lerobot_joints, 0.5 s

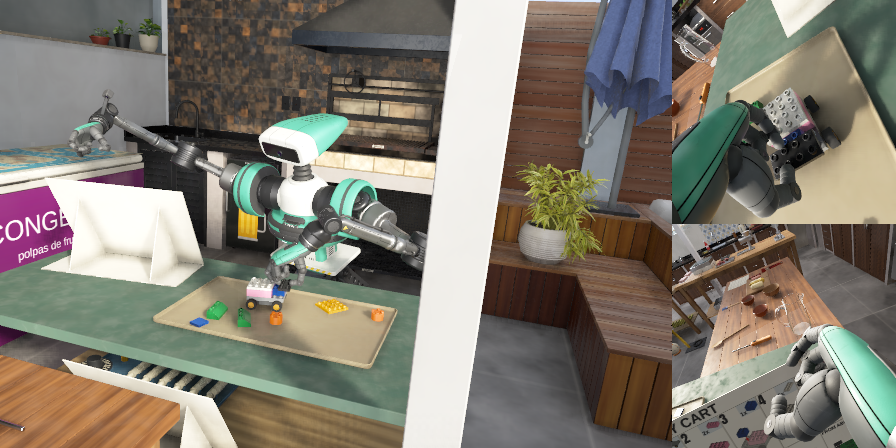R joints -16 108 55 68 136 -67 28, 580 -421 338, 20 80 -57, 97 -25 -1, 22, tips 16 21 106, 17 73 107, 6 44 74, -10 40 66, -22 39 59. L joints 65 70 -34 111 100 -77 -26, 496 243 62, 0 -1 -100, -49 87 -1, 11, tips 17 -28 107, 18 -63 108, 7 -45 63, -10 -43 56, -22 -42 51. Torso joints 152. Base. Camera 1514 989 568, -83 -49 -25, -52 85 7
{"right_j1.pos": -16.1, "right_j2.pos": 108.0, "right_j3.pos": 54.8, "right_j4.pos": 68.3, "right_j5.pos": 136.0, "right_j6.pos": -66.9, "right_j7.pos": 28.5, "right_grip.pos": 23, "right_thumb_x.pos": 16.4, "right_thumb_y.pos": 21.1, "right_thumb_z.pos": 106.3, "right_index_x.pos": 16.7, "right_index_y.pos": 73.2, "right_index_z.pos": 107.2, "right_middle_x.pos": 6.4, "right_middle_y.pos": 43.5, "right_middle_z.pos": 74.2, "right_ring_x.pos": -9.9, "right_ring_y.pos": 40.4, "right_ring_z.pos": 65.9, "right_little_x.pos": -21.7, "right_little_y.pos": 39.1, "right_little_z.pos": 59.5, "left_j1.pos": 64.5, "left_j2.pos": 69.7, "left_j3.pos": -34.3, "left_j4.pos": 111.1, "left_j5.pos": 100.3, "left_j6.pos": -77.2, "left_j7.pos": -25.7, "left_grip.pos": 11, "left_thumb_x.pos": 17.4, "left_thumb_y.pos": -28.4, "left_thumb_z.pos": 107.0, "left_index_x.pos": 17.7, "left_index_y.pos": -63.5, "left_index_z.pos": 107.7, "left_middle_x.pos": 6.5, "left_middle_y.pos": -44.7, "left_middle_z.pos": 62.9, "left_ring_x.pos": -10.0, "left_ring_y.pos": -43.0, "left_ring_z.pos": 55.6, "left_little_x.pos": -21.9, "left_little_y.pos": -41.7, "left_little_z.pos": 51.2, "t1.pos": 151.7, "forward.pos": 0.0, "left.pos": 0.0, "turn_left.pos": 0.0}

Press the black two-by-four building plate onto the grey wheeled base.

{"right_j1.pos": -16.1, "right_j2.pos": 108.1, "right_j3.pos": 54.8, "right_j4.pos": 68.2, "right_j5.pos": 136.1, "right_j6.pos": -66.9, "right_j7.pos": 28.4, "right_grip.pos": 24, "right_thumb_x.pos": 16.4, "right_thumb_y.pos": 20.9, "right_thumb_z.pos": 106.3, "right_index_x.pos": 16.8, "right_index_y.pos": 73.3, "right_index_z.pos": 107.2, "right_middle_x.pos": 6.4, "right_middle_y.pos": 43.5, "right_middle_z.pos": 74.3, "right_ring_x.pos": -9.9, "right_ring_y.pos": 40.4, "right_ring_z.pos": 66.0, "right_little_x.pos": -21.5, "right_little_y.pos": 39.1, "right_little_z.pos": 58.9, "left_j1.pos": 64.5, "left_j2.pos": 69.3, "left_j3.pos": -35.0, "left_j4.pos": 111.3, "left_j5.pos": 99.1, "left_j6.pos": -77.4, "left_j7.pos": -25.3, "left_grip.pos": 0, "left_thumb_x.pos": 17.3, "left_thumb_y.pos": -32.7, "left_thumb_z.pos": 104.6, "left_index_x.pos": 18.9, "left_index_y.pos": -56.6, "left_index_z.pos": 105.5, "left_middle_x.pos": 6.6, "left_middle_y.pos": -44.8, "left_middle_z.pos": 62.9, "left_ring_x.pos": -10.1, "left_ring_y.pos": -43.3, "left_ring_z.pos": 55.4, "left_little_x.pos": -21.5, "left_little_y.pos": -41.7, "left_little_z.pos": 51.2, "t1.pos": 151.6, "forward.pos": 0.0, "left.pos": -0.1, "turn_left.pos": 0.0}
